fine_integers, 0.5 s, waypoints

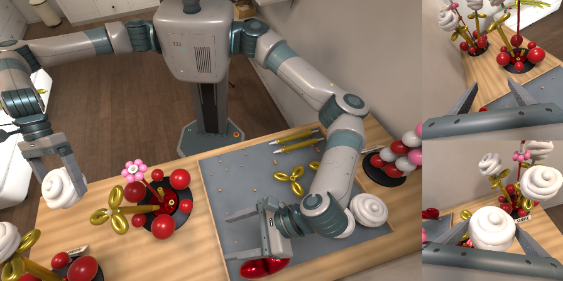R 730 -262 340, 62 27 -74, 8 -95 -29, 118. L 774 225 269, 21 -70 -69, -98 -12 -18, 86. Base. Camera 832 217 882, -51 -13 -85, -16 99 -6
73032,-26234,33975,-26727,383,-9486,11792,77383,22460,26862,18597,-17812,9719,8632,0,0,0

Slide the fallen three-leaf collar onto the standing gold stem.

78876,-16988,34332,-26336,-1514,-9219,11185,82299,32799,20652,20007,-13352,10615,8632,-5,1,1
